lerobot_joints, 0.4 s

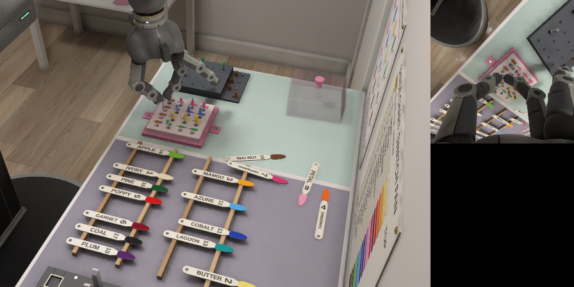R joints -18 24 -9 130 9 27 -55, 470 83 71, 6 5 -100, 72 69 8, 3, tips 0 -13 175, 30 113 166, 0 13 178, -30 115 164. Torso joints 758. Base. Camera 799 -741 739, -18 71 -68, 96 26 3
{"j1.pos": -17.6, "j2.pos": 24.0, "j3.pos": -8.5, "j4.pos": 130.2, "j5.pos": 8.6, "j6.pos": 26.7, "j7.pos": -54.7, "grip.pos": 2, "thumb_x.pos": 0.0, "thumb_y.pos": -13.4, "thumb_z.pos": 175.5, "index_x.pos": 30.3, "index_y.pos": 113.5, "index_z.pos": 166.3, "middle_x.pos": 0.0, "middle_y.pos": 12.7, "middle_z.pos": 177.9, "ring_x.pos": -30.3, "ring_y.pos": 115.2, "ring_z.pos": 164.3, "t1.pos": 758.5, "forward.pos": 0.0, "left.pos": 0.0, "turn_left.pos": 0.0}

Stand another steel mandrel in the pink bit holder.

{"j1.pos": -17.8, "j2.pos": 24.9, "j3.pos": -8.5, "j4.pos": 128.9, "j5.pos": 8.5, "j6.pos": 27.1, "j7.pos": -54.4, "grip.pos": 0, "thumb_x.pos": 0.0, "thumb_y.pos": -11.3, "thumb_z.pos": 174.8, "index_x.pos": 30.3, "index_y.pos": 118.9, "index_z.pos": 161.3, "middle_x.pos": 0.0, "middle_y.pos": 9.9, "middle_z.pos": 176.8, "ring_x.pos": -30.3, "ring_y.pos": 115.2, "ring_z.pos": 164.3, "t1.pos": 758.5, "forward.pos": 0.0, "left.pos": 0.0, "turn_left.pos": 0.0}
